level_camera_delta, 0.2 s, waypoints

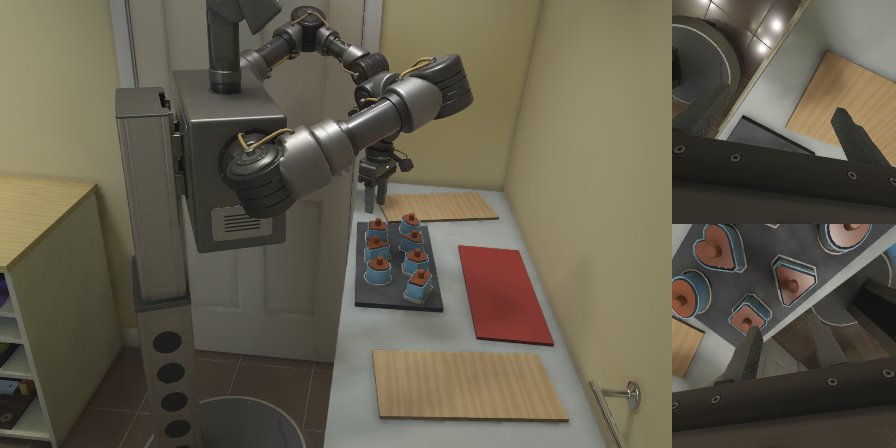R 129 632 1263, 1 100 0, -54 0 -84, 49. L 123 653 1554, 0 100 1, 94 -1 33, 110. Base. Camera 1647, 2 48 88, 100 -5 0

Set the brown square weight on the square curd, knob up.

R500500499500500501540 L500500500500500500500
